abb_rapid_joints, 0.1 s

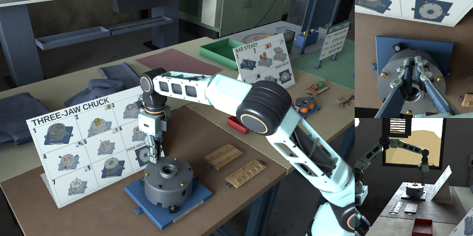R joints -35 43 -45 74 30 75 162, 602 93 123, 0 1 -100, 14 -99 -1, 8. Torso joints 324. Camera 69 690 805, 50 -67 -55, -79 -61 3
MoveAbsJ [-35.0,42.8,-44.7,74.0,30.1,75.1,162.5], vmax, fine, tool0;
g_MoveTo 7.9;
Set_torso [323.8];

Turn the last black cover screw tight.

g_MoveTo 18.1;
